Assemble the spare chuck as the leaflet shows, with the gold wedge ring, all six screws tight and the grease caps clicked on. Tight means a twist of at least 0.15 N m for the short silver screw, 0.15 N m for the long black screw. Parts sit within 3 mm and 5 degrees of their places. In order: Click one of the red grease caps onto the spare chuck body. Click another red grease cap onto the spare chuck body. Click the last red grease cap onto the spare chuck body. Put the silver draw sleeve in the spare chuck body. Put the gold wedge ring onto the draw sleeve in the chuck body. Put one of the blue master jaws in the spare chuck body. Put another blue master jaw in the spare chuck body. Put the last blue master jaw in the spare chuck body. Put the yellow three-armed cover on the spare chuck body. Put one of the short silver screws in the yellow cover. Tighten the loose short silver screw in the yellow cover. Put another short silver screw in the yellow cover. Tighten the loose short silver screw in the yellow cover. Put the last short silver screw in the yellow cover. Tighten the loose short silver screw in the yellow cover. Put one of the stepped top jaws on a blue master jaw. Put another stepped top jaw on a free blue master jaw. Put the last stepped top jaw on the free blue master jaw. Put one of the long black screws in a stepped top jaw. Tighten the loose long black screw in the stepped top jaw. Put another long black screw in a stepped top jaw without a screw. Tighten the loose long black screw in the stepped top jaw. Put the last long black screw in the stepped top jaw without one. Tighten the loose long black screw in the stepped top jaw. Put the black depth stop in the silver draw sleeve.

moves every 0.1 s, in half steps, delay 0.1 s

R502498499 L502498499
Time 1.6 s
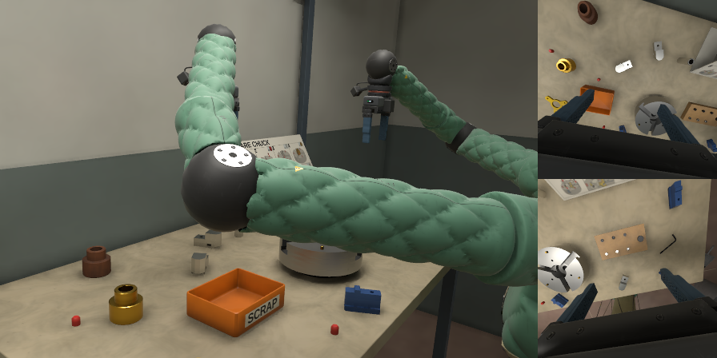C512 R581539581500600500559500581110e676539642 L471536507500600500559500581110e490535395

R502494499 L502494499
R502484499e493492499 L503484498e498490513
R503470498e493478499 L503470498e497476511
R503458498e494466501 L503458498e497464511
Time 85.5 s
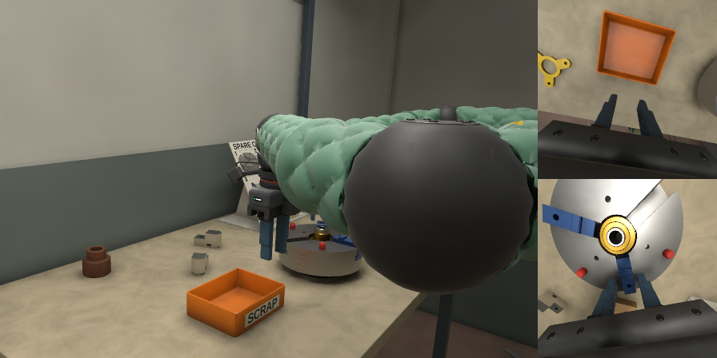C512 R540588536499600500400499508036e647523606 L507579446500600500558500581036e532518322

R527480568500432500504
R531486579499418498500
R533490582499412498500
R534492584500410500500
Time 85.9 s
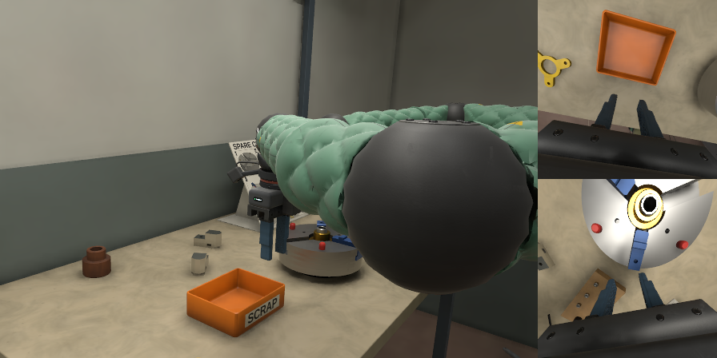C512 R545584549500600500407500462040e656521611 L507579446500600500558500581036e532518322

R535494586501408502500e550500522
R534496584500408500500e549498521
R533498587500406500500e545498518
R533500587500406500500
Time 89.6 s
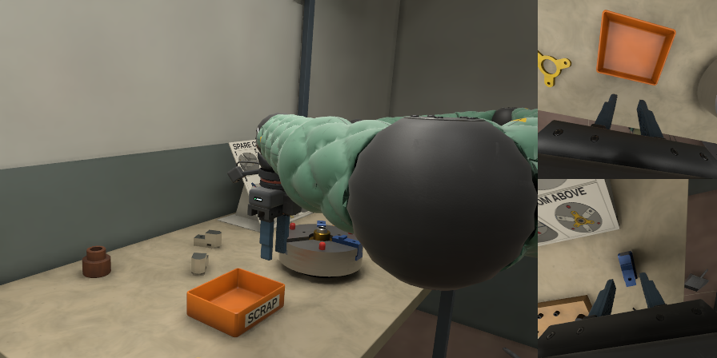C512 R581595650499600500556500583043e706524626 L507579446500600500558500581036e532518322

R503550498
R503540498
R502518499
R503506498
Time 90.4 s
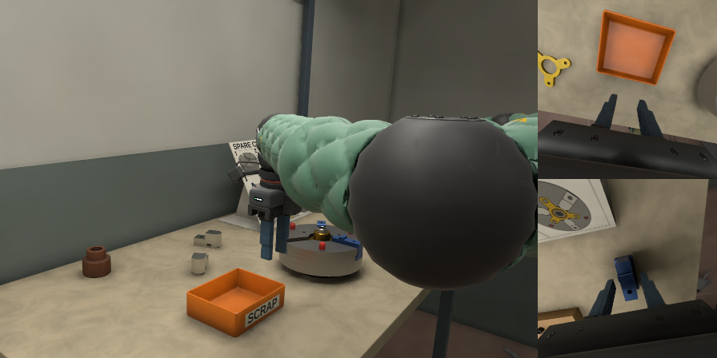C512 R582606650500600500556500583043e705529625 L507579446500600500558500581036e532518322

R503498501500500500460
R503496501500500500470
hold
hold
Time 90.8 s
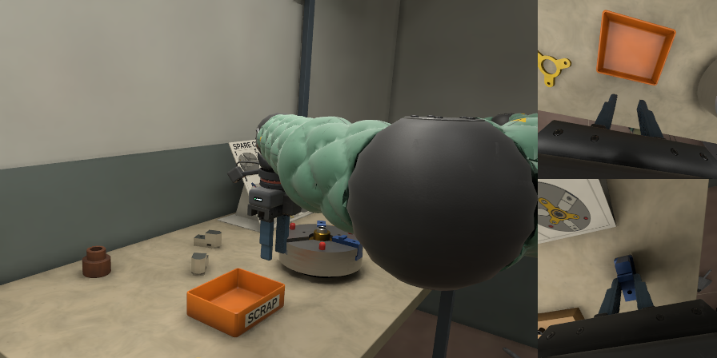C512 R581606650500600499556500583023e705529625 L507579446500600500558500581036e532518322

R502494499
R502486499
R502472499
R502450499
R502438499
R502440499
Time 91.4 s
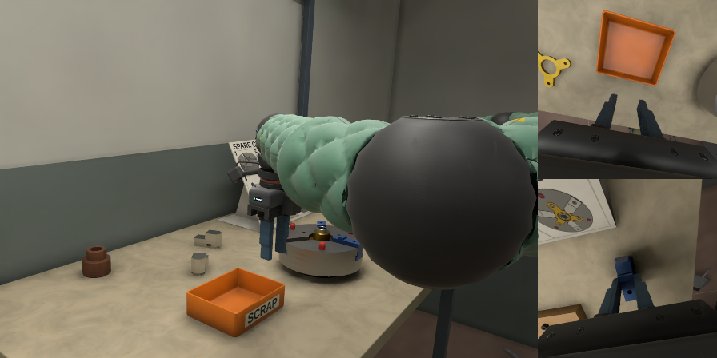C512 R582601650501600500556500583023e705527626 L507579446500600500558500581036e532518322

R502456499
R502476499
hold
hold
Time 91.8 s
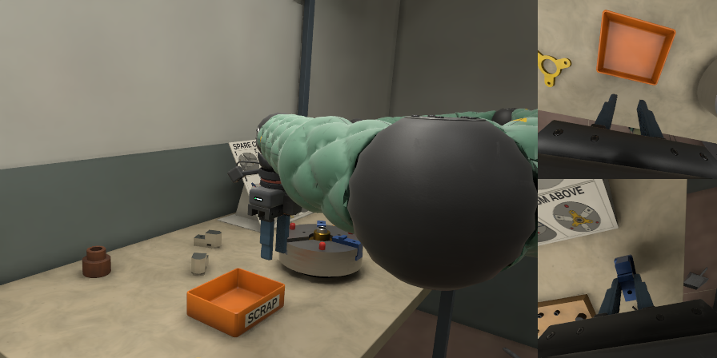C512 R582593650500600500556500583023e706524626 L507579446500600500558500581036e532518322

R502476499
R501456497e481482499
R495426487501504502500
R486408471500510500500
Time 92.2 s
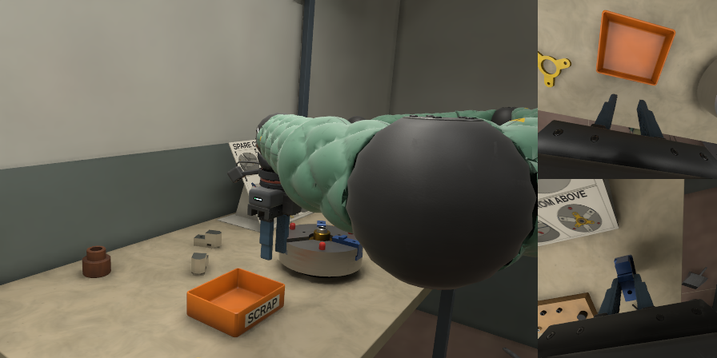C512 R582590650501600499556500583023e706522626 L507579446500600500558500581036e532518322

R472418442500522500500
R457446416502534499500
R446472397500542500500
R441488393500544500500
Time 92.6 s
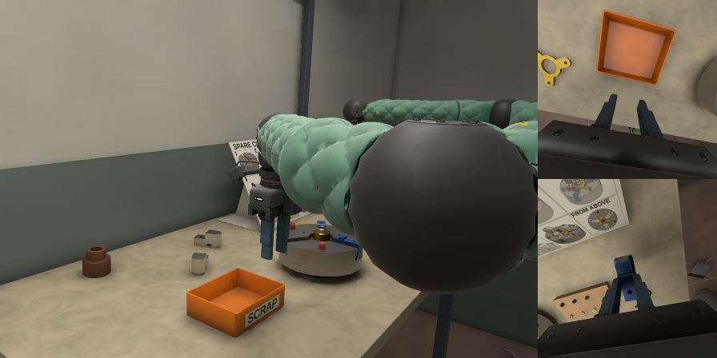C512 R576575638501600500569500573023e702516625 L507579446500600500558500581036e532519321

R443494392500544500500e426496487
R443494388500546500500
R444492389500546500500
R444494389500546500500
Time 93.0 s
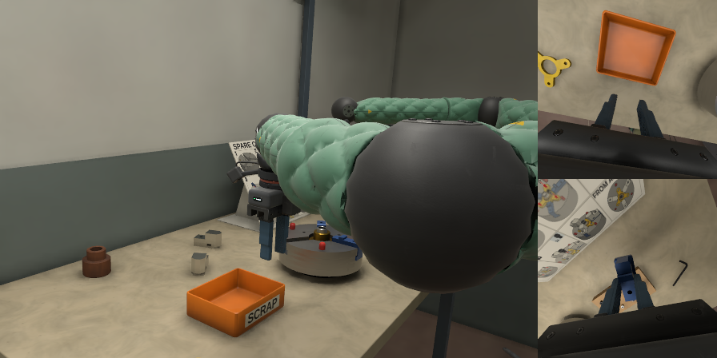C512 R563574615501600500589499545023e689515623 L507579446500600500558500581036e532518322

R444492389499546503500
R445494391499546503500e415500472
R445494391500546500500 Le491504512
R444494389500546500500
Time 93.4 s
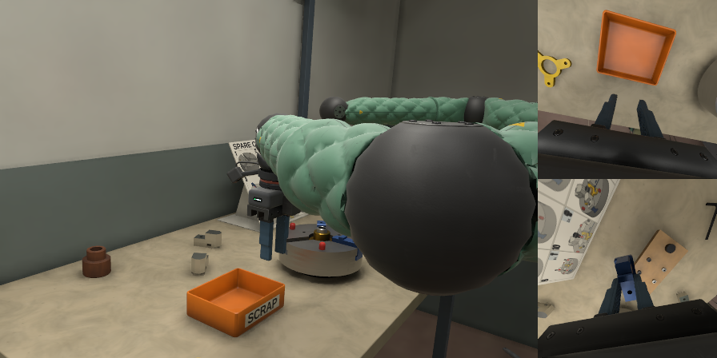C512 R550574591500600500599500512023e674515619 L507579446500600500558500581036e532519322

R442490390501546502500
R445498391500546500500
R444492389500546500500
R445492391500546500500
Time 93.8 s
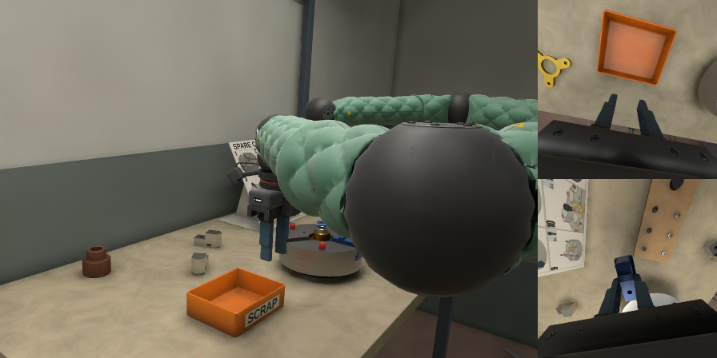C512 R537574566501600500597499477023e656513611 L507579446500600500558500581036e532519322

R444492389499546503500
R445494391499546503500
R444494389500546500500
R445494391500546500500
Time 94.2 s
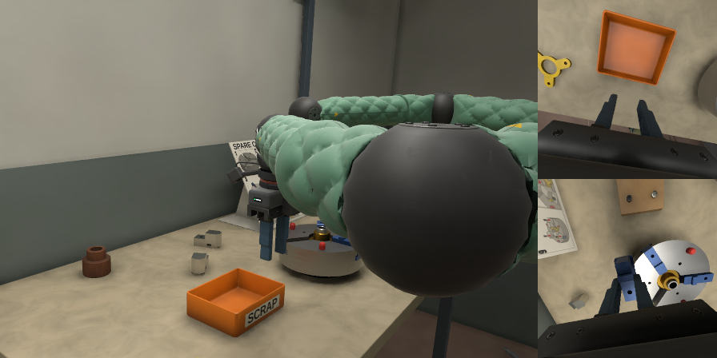C512 R524574542500600500584500445023e638514600 L507579446500600500558500581036e532519322

R444492389500546500500
R445496391501544502500
R450508400501542502500
R454528407500540500500
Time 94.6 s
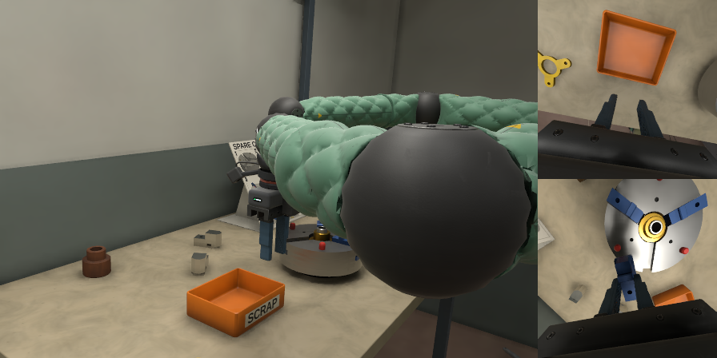C512 R511574518501600500561499421023e620514584 L507579446500600500558500581036e532518322

R469556437500528500500
R484576463501516502500
R495566487499508503500
R502542499
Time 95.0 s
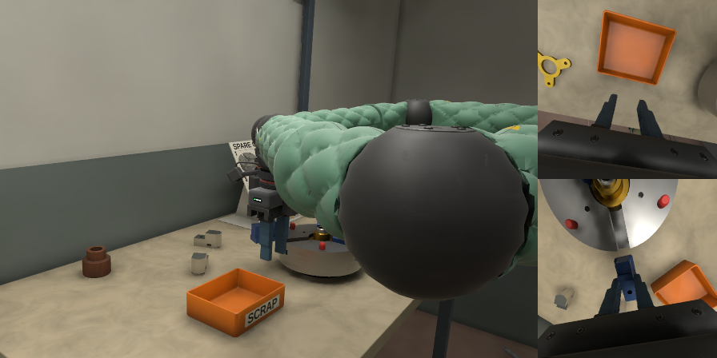C512 R503586503501600500542500409023e610520572 L507579446500600500558500581036e532518322

R505516504
hold
hold
hold
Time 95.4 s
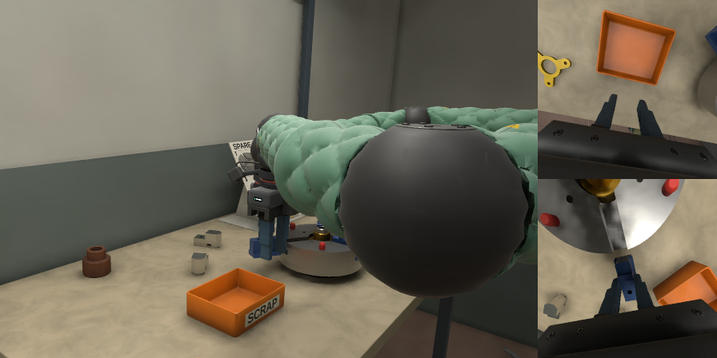C512 R503593503500600500540500409023e610524571 L507579446500600500558500581036e532518322

hold
hold
R504494502
R505494504
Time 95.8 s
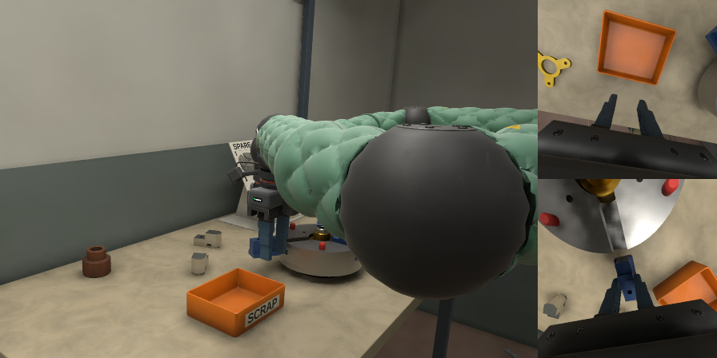C512 R503593503500600500541500409023e610524571 L507579446500600500558500581036e532518322

hold
hold
hold
R510492501
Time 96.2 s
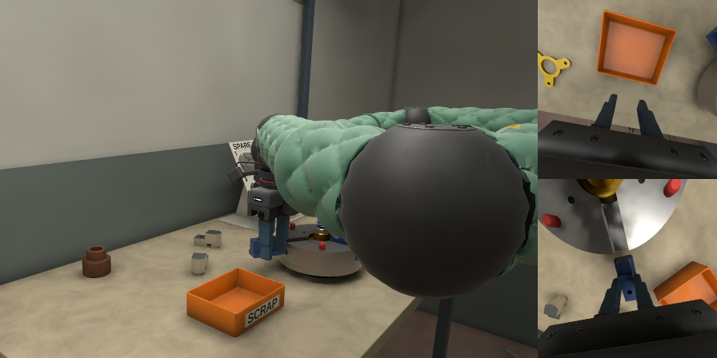C512 R503593503500600500541500409023e610524572 L507579446500600500558500581036e532518322

R518492504
R522492506
R523492508
R527492510
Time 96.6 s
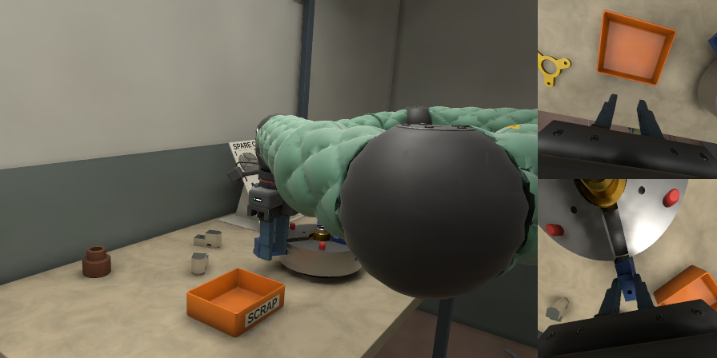C512 R506593504500600500541500409023e612524574 L507579446500600500558500581036e532518322

R533492513
R545492518
R553492520
R551492521e520498523
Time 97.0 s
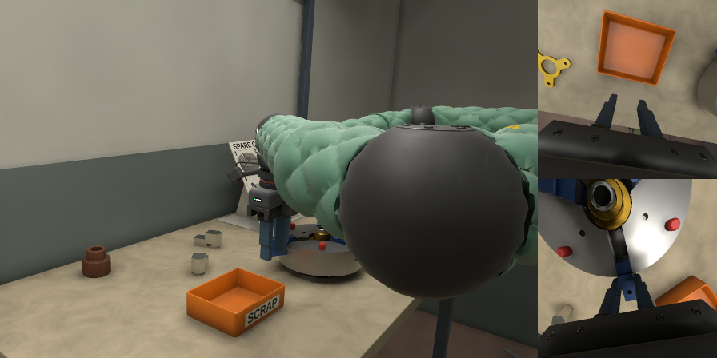C512 R514593507500600500541500409023e617524580 L507579446500600500558500581036e532518322

R545490518
R532490512
R518490508
R511490503
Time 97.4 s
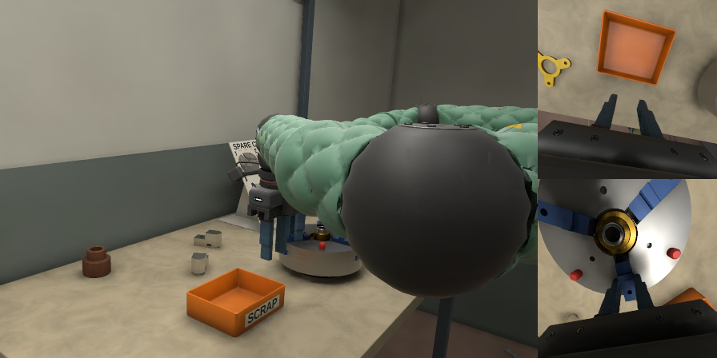C512 R522593511500600500541500409023e623522586 L507579446500600500558500581036e532519322

hold
hold
hold
R503494501502498499514
R503494501502498499513
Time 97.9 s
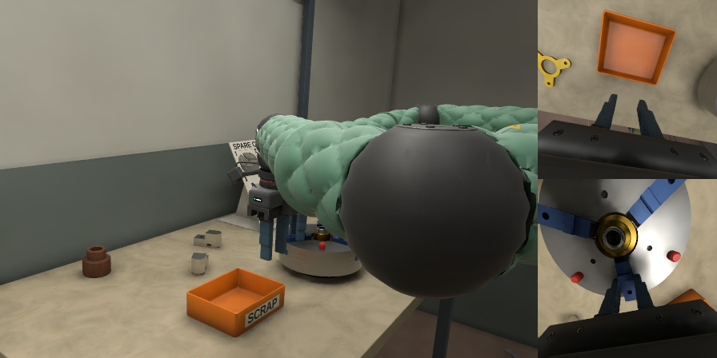C512 R522593511500600500541500409023e623522587 L507579446500600500558500581036e532519322

R503494501500500500500
hold
hold
hold
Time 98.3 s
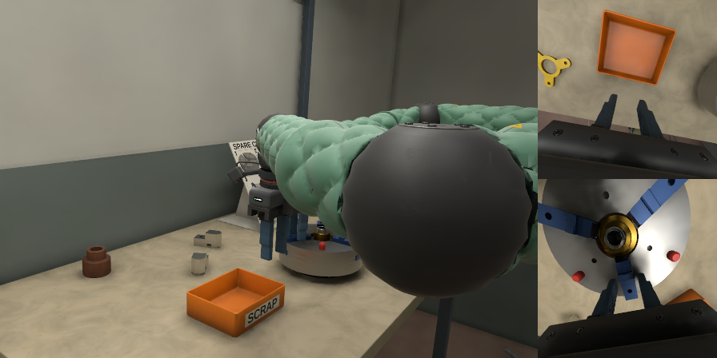C512 R522592511500600500541500409036e623522587 L507579446500600500558500581036e532518322

hold
hold
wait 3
R503496498
hold
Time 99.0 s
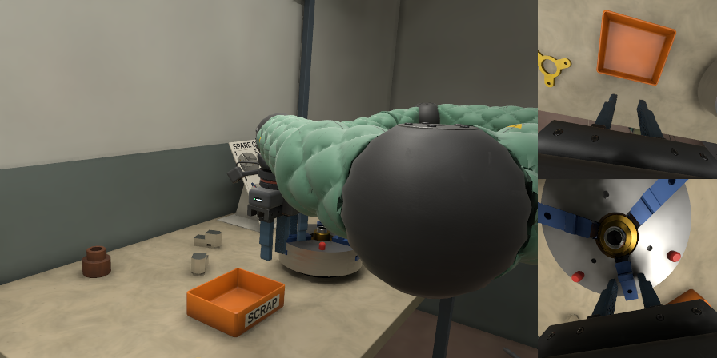C512 R522593511500600500541500409036e623522587 L507579446500600500558500581036e532519322

hold
hold
R503482501 L499500489
R504466502 L491504473500502500505
R507456512 L481512446
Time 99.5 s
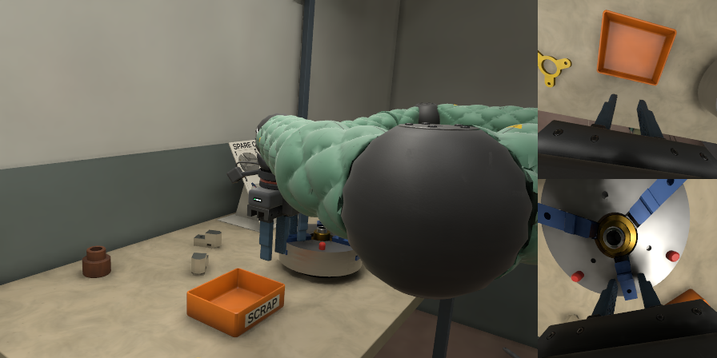C512 R522592511500600500541500409036e623522587 L506579445500600500558500581036e532519321

R514454529 L473520424500504500500
R526456561 L465526407
R534460589 L462528402500504500500
R539468609 L461530403
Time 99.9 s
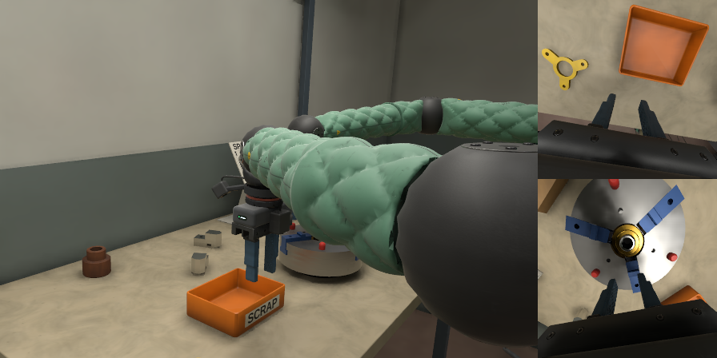C512 R525583518500600500541500409036e628517592 L500584430500600500560500580041e540520310

R540476615 L460532401500504500503
R541480612 L460534401
R541480612 L459540399498504501500
R539482609e557496535 L466540411
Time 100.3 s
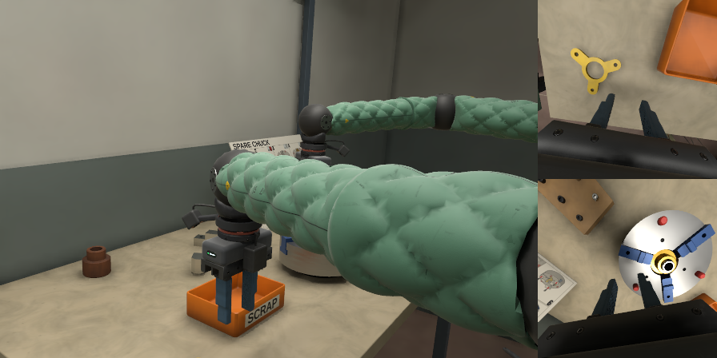C512 R533577542500600500541500409036e644515604 L491592408500600501562499578044e552521297

R540486611e557492532 L472540422500502500500
R541488612 L482534448500502500500
R542494614 L492526474498502501505
R538500607 L496510493
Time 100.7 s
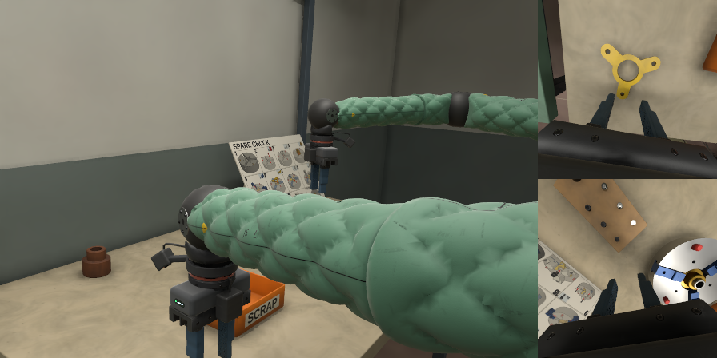C512 R541575566500600500541500409036e659513613 L485601392501600500564499577044e558522291

R535512593
R523518561 L503498501501500502497
R512518530
R506510510
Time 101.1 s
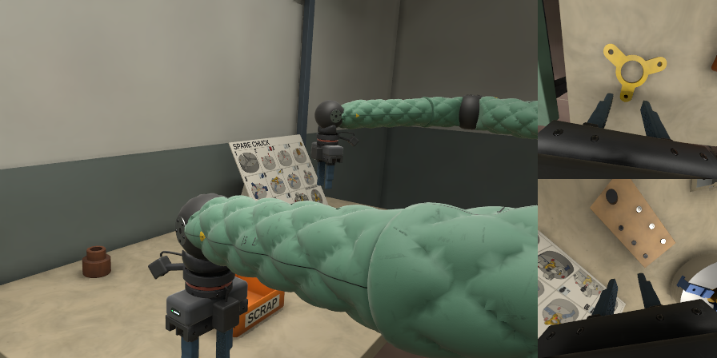C512 R547577585500600500541500409036e670515617 L484603391500600500564500576047e559522291

R504502502500500500500
hold
hold
hold
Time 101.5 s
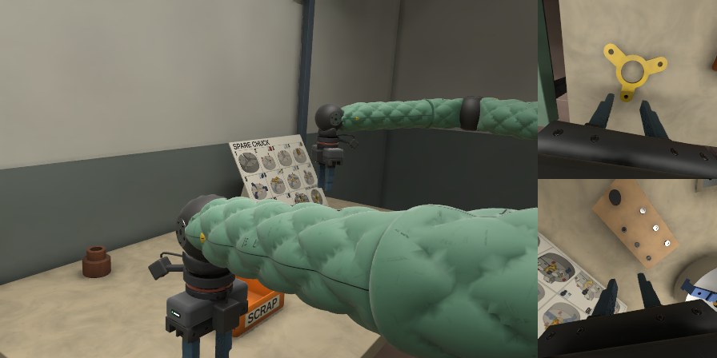C512 R548579587500600500541500409036e671516618 L484603391500600500564500576046e559522291

hold
hold
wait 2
L503494501
hold
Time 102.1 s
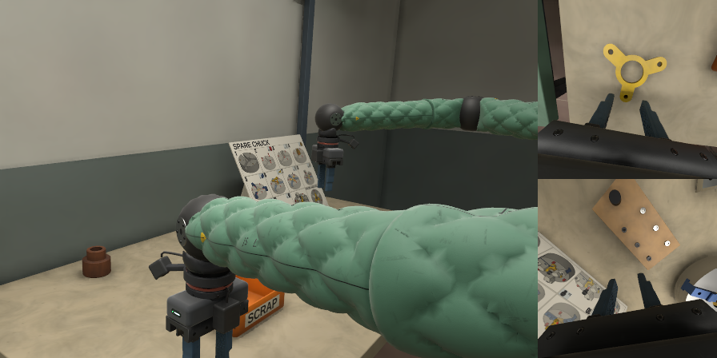C512 R548579587500600500541500409036e671516618 L484603391500600500564500576046e559522291

hold
hold
L503510501
L502524499
L502538499
